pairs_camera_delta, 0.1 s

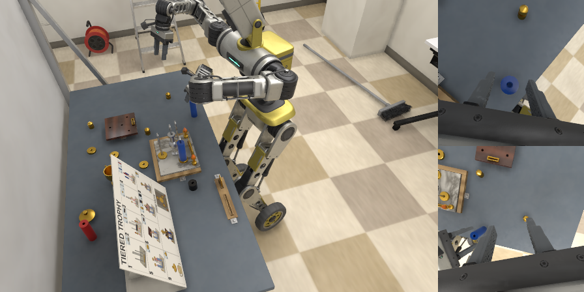R -271 -420 1520, -19 80 57, -66 -53 53, 50. L -130 -235 1578, -32 35 88, 69 -54 47, 53. Base. Camera 1106, -4 -68 -73

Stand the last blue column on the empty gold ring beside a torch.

R: position x=+0 y=+0 z=+0 | L: position x=+1 y=+14 z=+15 rotation rx=+0.3 ry=-0.3 rz=+0.3 | base forward=+0 left=+0 turn_left=+0.0
